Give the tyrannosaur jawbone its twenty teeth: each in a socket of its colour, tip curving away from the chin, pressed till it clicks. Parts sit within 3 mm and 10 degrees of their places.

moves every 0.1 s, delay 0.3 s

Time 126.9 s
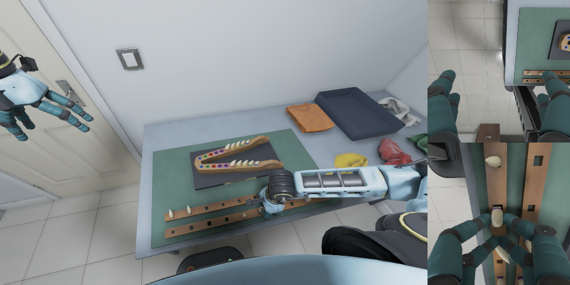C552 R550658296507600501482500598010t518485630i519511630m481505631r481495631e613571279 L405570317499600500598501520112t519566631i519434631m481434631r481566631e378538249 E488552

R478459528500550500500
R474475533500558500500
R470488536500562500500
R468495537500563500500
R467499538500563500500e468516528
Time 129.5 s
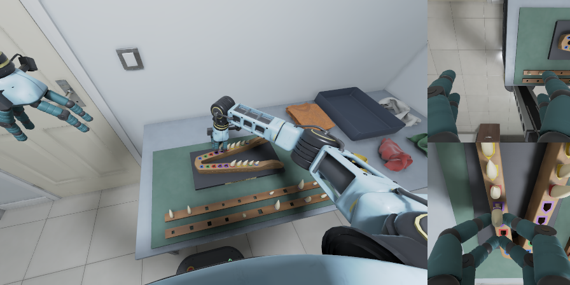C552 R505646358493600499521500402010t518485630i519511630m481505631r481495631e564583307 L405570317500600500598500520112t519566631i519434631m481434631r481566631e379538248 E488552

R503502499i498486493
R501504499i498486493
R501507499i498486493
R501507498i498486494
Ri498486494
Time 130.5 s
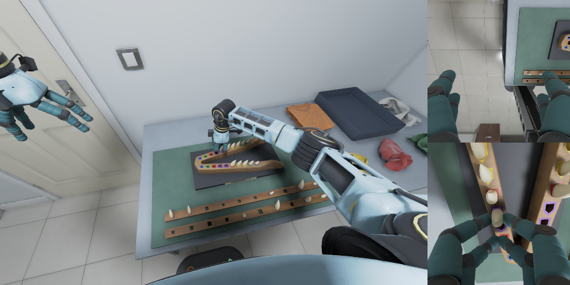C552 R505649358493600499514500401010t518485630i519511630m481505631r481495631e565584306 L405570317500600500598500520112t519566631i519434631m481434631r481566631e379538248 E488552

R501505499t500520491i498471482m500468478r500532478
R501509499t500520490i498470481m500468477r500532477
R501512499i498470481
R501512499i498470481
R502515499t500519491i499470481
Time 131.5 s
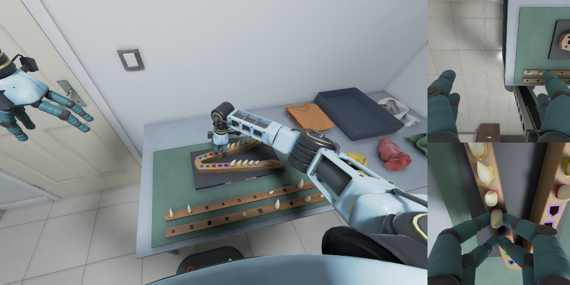C551 R505652360494600500514501401008t519486629i519510629m481505631r481495631e563585308 L405570317500600500598500520112t519566631i519434631m481434631r481566631e379539250 E488552

R502496499
hold
hold
R502498499500500501500
hold
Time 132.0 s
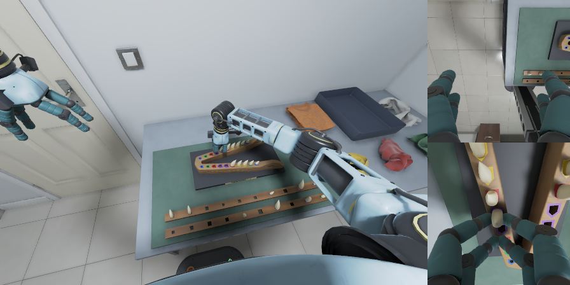C552 R505651358494600499514500401008t519486629i519511629m481505631r481495631e564584306 L405570317500600500598500520112t519566631i519434631m481434631r481566631e379538248 E488552

hold
Rt500515493i500477487m500475484r500525484
Rt500505499i500492497m500491496r500509496
Rt500499500i500501500m500501500r500499500
Rt500498500i500502500m500502500r500498500
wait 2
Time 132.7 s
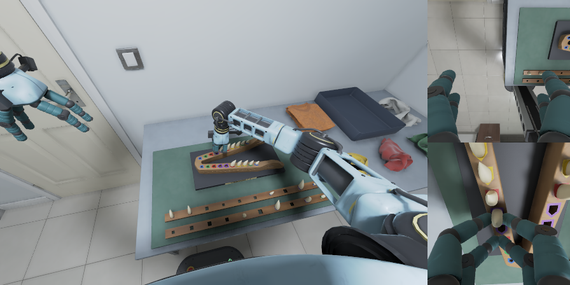C552 R505651358493600499514500401009t519485629i519511630m481505631r481495631e564584306 L405570316500600500598500520112t519566631i519434631m481434631r481566631e379538248 E488552

R501498499t500495500i500505500m500507500r500493500
R500488499t500494501i500506501m500512500r500488500
R501475498
R502462497500498500500t500500501m500508500
R507456491500495500500i500502501
R519465477500485500500
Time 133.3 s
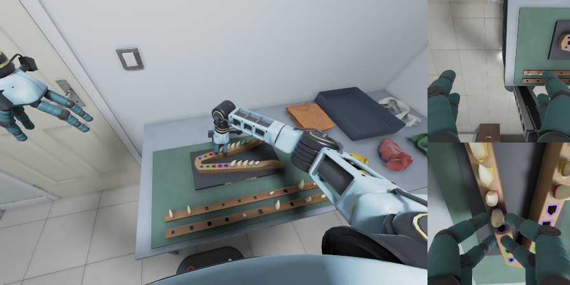C552 R505650358493600499514500401021t519480630i519516630m481512631r481487631e564584306 L405570317500600500598500520112t519566631i519434631m481434631r481566631e379538248 E488552

R533479461499473500500
R549492443499461500500
R560497432499452500500
R567500425499448500500
R569501424498446499500
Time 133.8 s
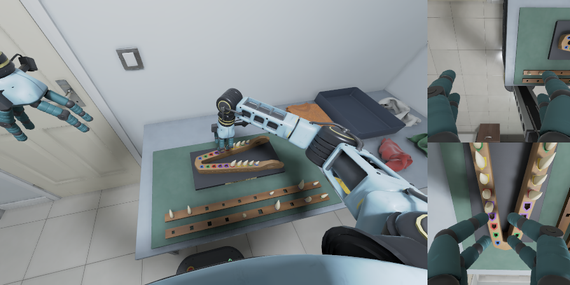C552 R511635352493600499529501404024t519479631i519520631m481520631r481480631e576580306 L405570316500600500598500520112t519566631i519434631m481434631r481566631e379538248 E488552

R569508425498446499500
R569517426498446499500
R568531428498447499500
R565541432498450499500
R552539446498459499500
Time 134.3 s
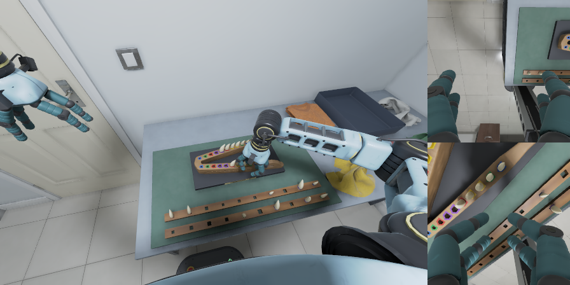C552 R538635322496600496586501450024t519480631i519520631m481520631r481480631e607572288 L405570317500600500598500520112t519566631i519434631m481434631r481566631e378538249 E488552

R537530462498471500500
R520517479499484500500
hold
hold
hold
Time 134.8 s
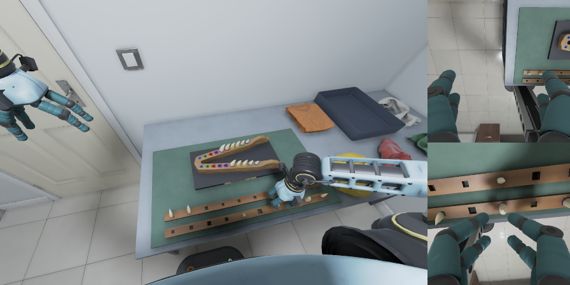C552 R562650296501600494599500515024t519480631i519520631m481520631r481480631e621558269 L404569317499600500598501520112t519566631i519434631m481434631r481566631e378538249 E488552

hold
R500500499
hold
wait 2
R499514499
R498526499500501500500i500499500m500499500r500501500
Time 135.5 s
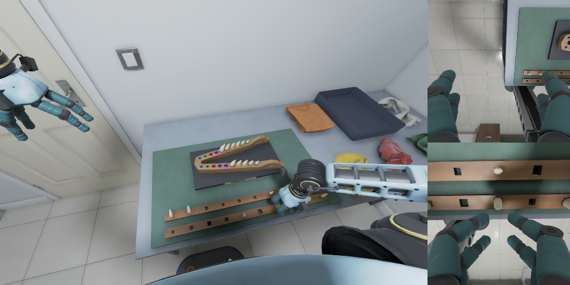C552 R565652294501600493598500521024t519480631i519520631m481520631r481480631e622557267 L405570317499600500598501520112t519566631i519434631m481434631r481566631e378538249 E488552

R499531499t499503499i500494498m500494498r500506498
R500527499t499502500i500499500m500498500r500501500
R500519499t500503499i500494498m500494498r500506498
R500513498t500503501i500497501m500497501r500503501
R500506499t500503501i500496501m500496501r500504501
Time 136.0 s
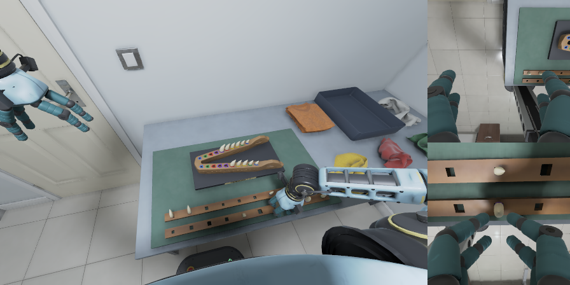C552 R564660294501600493598500520020t519481630i519517631m481518631r481483631e620562269 L405570317499600500598501520112t519566631i519434631m481434631r481566631e378538249 E488552

Rt500503501i500497501m500497501r500503501
Rt500505500i500495500m500495500r500505500
R500500499t500501500i500500499m500494500r500506500
Rm500495500r500505500
Ri500500499m500495500r500505500
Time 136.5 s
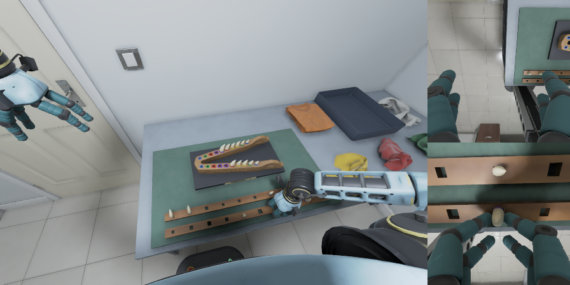C552 R564665294501600493598500520013t518485631i519514631m481513631r481487631e619565270 L405570317499600500598501520112t519566631i519434631m481434631r481566631e378538249 E488552

Rt500503499i500496499m500498499r500502499
Rt500507498i500491498m500494497r500506497
hold
R500498499i500491497m500494497r500506497
R500491499m500494497r500506497
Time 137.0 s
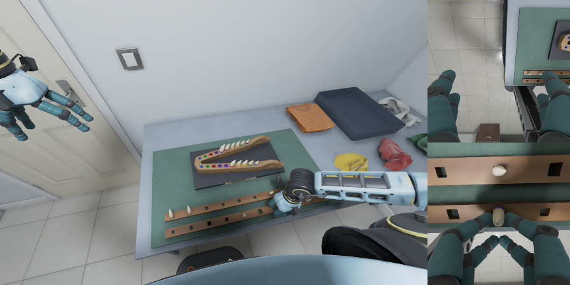C552 R564665294501600493598500520012t518486631i519514631m481507631r481493631e619565270 L405570317499600500598501520112t519566631i519434631m481434631r481566631e378538249 E488552

R498480501500501500500i500490496
R489463507500508500500t500506498m500493497r500506497
R476448516500518500500r500507497
R457438530500534500500t500507497i500488495m500492496r500508496
R440436543500547500500t500508496i500487494m500490495r500510495
